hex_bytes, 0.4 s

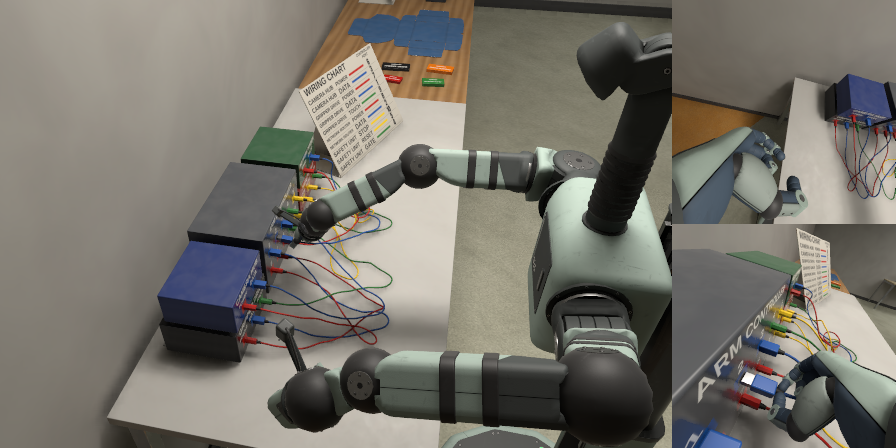R -115 971 1071, -52 85 6, 39 17 91, 0, tips 13 30 90, 16 44 92, 5 38 53, -8 36 47. L -53 716 489, 29 53 80, 70 -69 20, 15, tips 14 -20 91, 14 -59 92, 5 -37 62, -8 -34 55. Base. Camera 1867, -1 65 76, 100 1 0

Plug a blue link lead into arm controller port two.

8277F281A800800800FFF800800800800800800800800800800800800800800800800800800CE8800800800800800800800800800800800800800800800
